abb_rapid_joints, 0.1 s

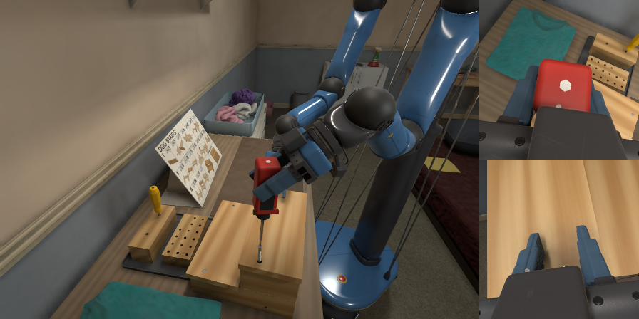R joints -41 27 59 28 -46 -39, 522 273 208, 27 69 -68, 93 -37 0, 40. L joints 37 22 102 29 -79 -32, 616 483 406, 79 0 -61, -2 -100 -3, 46. Torso joints 834. Base. Camera 692 841 681, -9 -85 -52, -99 11 0
T_ROB_R: MoveAbsJ [-41.4,27.3,59.2,27.7,-46.1,-38.9], vmax, fine, tool0;
T_ROB_R: g_MoveTo 40.3;
T_ROB_L: MoveAbsJ [36.6,21.7,101.7,28.5,-79.1,-32.0], vmax, fine, tool0;
T_ROB_L: g_MoveTo 46.1;
Set_torso [834.3];
Set_base [0.0,0.0,0.0];

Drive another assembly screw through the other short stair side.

T_ROB_R: MoveAbsJ [-41.4,27.4,58.8,27.6,-46.5,-38.8], vmax, fine, tool0;
T_ROB_L: MoveAbsJ [36.3,21.4,100.2,28.1,-78.9,-32.2], vmax, fine, tool0;
T_ROB_L: g_MoveTo 36.2;
Set_torso [832.9];
Set_base [0.1,0.0,0.0];
